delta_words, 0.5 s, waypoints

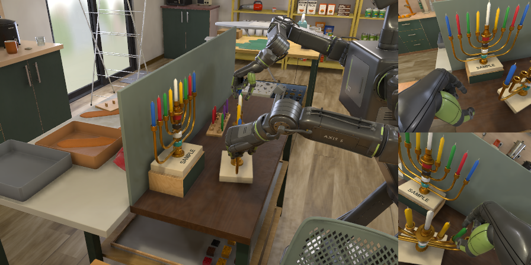R 159 448 1200, -8 98 -17, -95 -2 32, 12, tips 15 28 124, 15 67 125, 7 43 68, -10 41 61, -21 39 55. L 120 471 832, 12 86 49, 97 0 -23, 20, tips 15 -23 124, 15 -71 126, 7 -43 74, -10 -40 66, -22 -39 60. Base. Camera 1542, 0 45 89, 100 0 0

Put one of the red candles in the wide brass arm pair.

R left 5 up 28 away 7 tipaway 1 close 1t500500500i500500500m500499504r500500505l501500503 L right 0 close 1t500500500i500500499m500500500r500500500l500500500
